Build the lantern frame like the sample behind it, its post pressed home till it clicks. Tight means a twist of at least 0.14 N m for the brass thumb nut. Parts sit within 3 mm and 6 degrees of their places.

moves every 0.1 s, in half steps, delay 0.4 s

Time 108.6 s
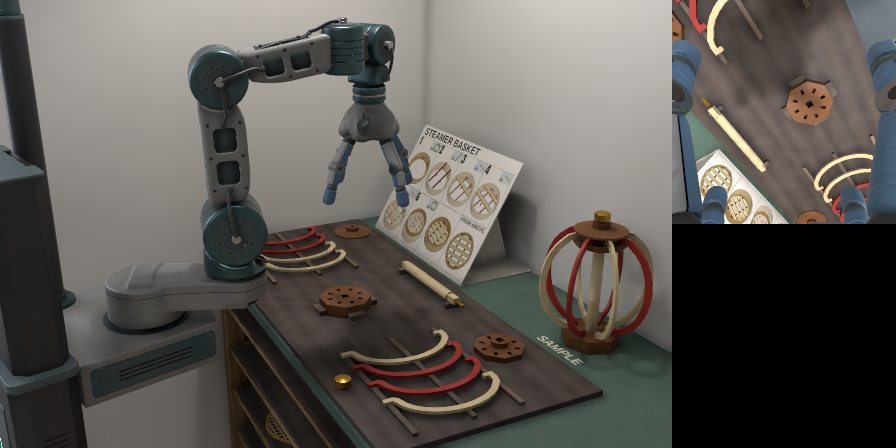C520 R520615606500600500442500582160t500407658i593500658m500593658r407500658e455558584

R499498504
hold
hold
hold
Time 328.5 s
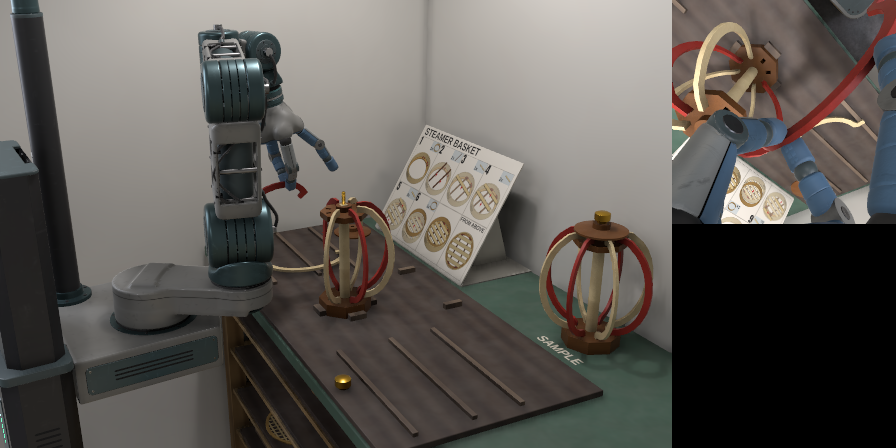C520 R481618628519598509460500592001t500490657i598500656m500510658r403500655e464560561

R515516495
R511516496
R507516497500500502500
R503516497498500508500
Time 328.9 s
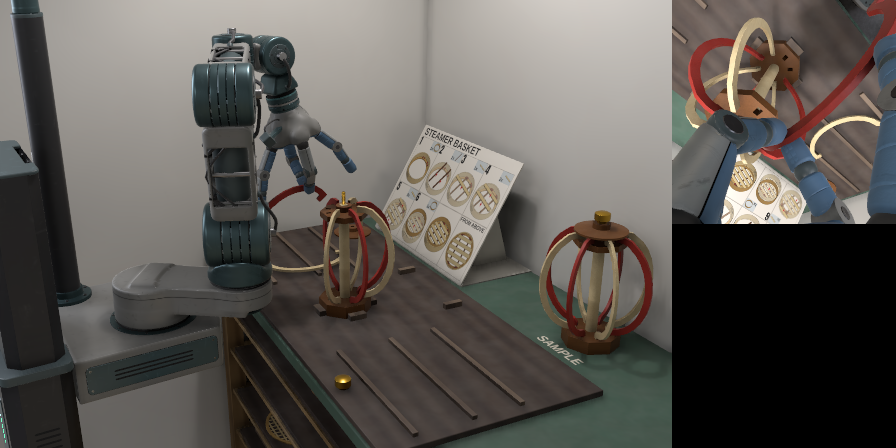C520 R489619626522597509461500592001t500490657i598500656m500510658r403500655e461561557

R497512495495500511500
R493508494495500511500
R493508496495500511500
R495510497495500511500
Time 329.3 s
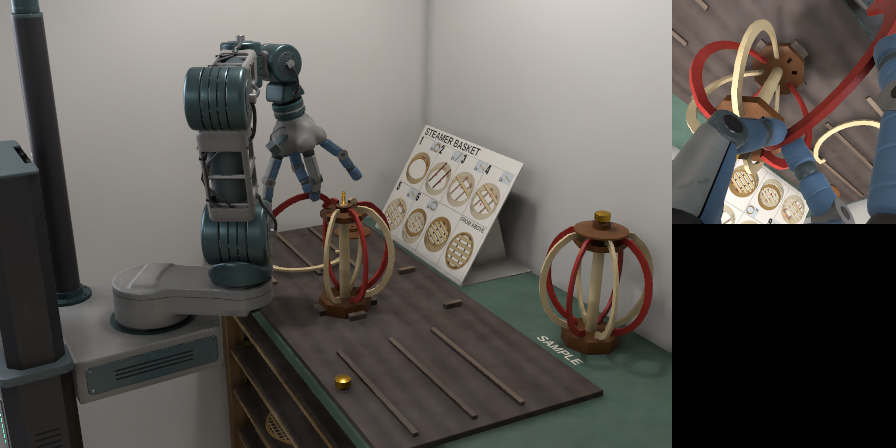C520 R491623625521597509461500592001t500490657i598500656m500510658r403500655e459562555

R494512499495500513500
R494510499495500513500
R497506497496500509500
R500502498499500504500
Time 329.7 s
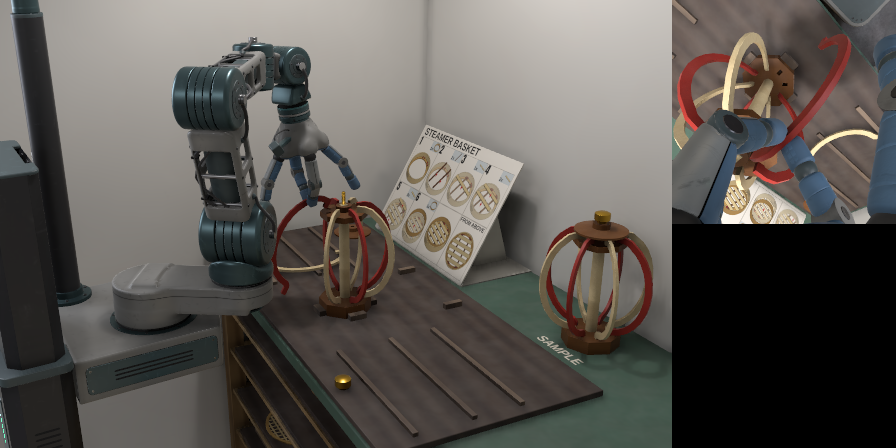C520 R490625624512599505461500592001t500490657i598500656m500510658r403500655e455562557

R500500500
hold
Rt500504498
R500504498i502500499m500492496r497500499
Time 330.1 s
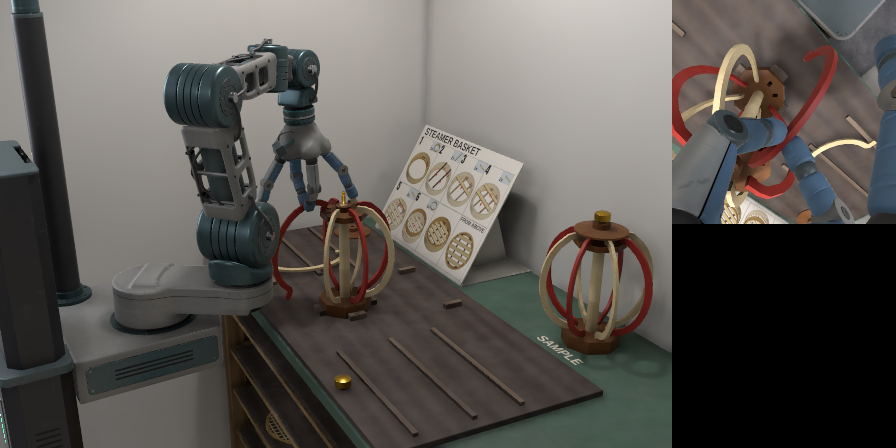C520 R489627624505600502461500592001t500490657i598500656m500510658r403500655e452561559

R499510498t500503498i505500498m500493496r495500498
R499514498t500503499i507500496m500494497r493500496
R498514500i508500496r492500496
R498502500t500503499i507500495m500495498r492500496
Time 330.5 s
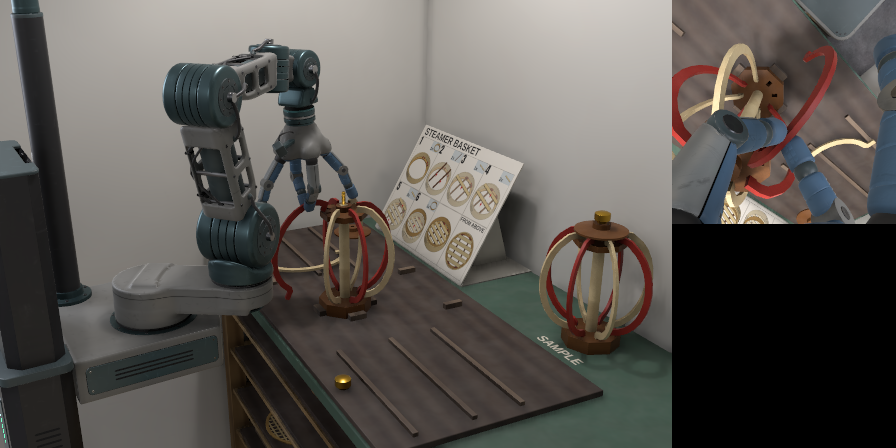C520 R489627624505600502461500592001t500490657i598500656m500510658r402500655e452561559

R500490500i507500496r493500496
R502488499502500499500i505500496r495500497
R503490497503500495500i504500497r496500497
R503496495505500489500t500503499i503500498r497500497
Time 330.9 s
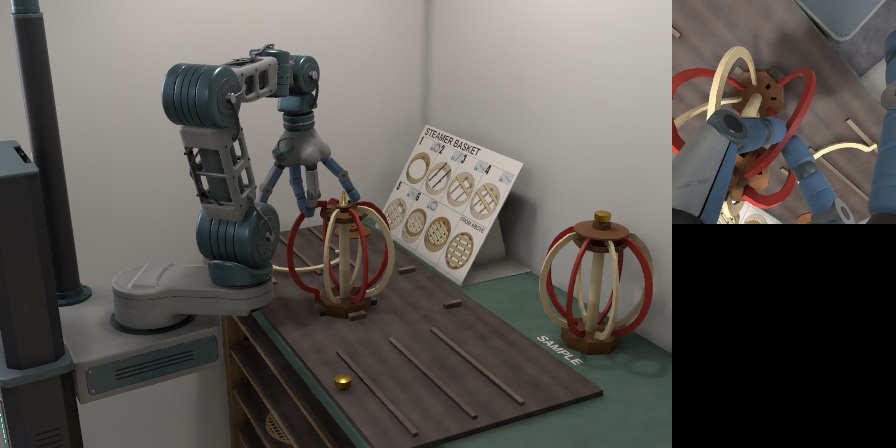C520 R488630624505600502461500592002t500489658i606500652m500510658r394500652e452561559

R505500495506500485500i503500498m500496498r497500498
R507502496506498483500
R506502493506498483500r498500499
R505502495505500487500i501500499r499500499
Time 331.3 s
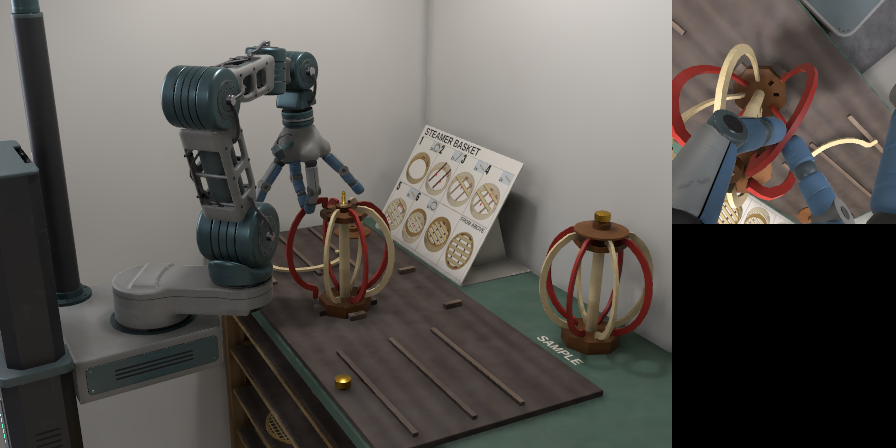C520 R489627623509599504461500592002t500489658i613500647m500510658r387500647e452562556

R503502497504500493500r497500497
R502502499501500496500
Rr501500500
hold
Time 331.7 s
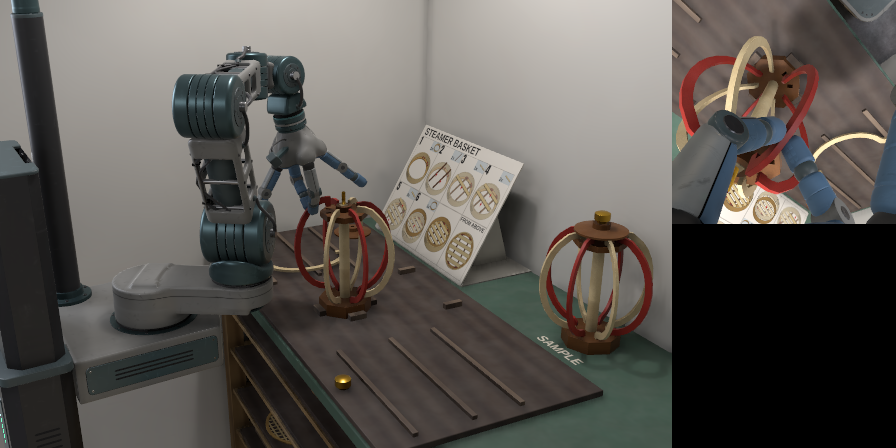C520 R490628622521597509460500592002t500489658i614500646m500510658r385500646e457564550

hold
hold
R498500501
R498502501500500502500
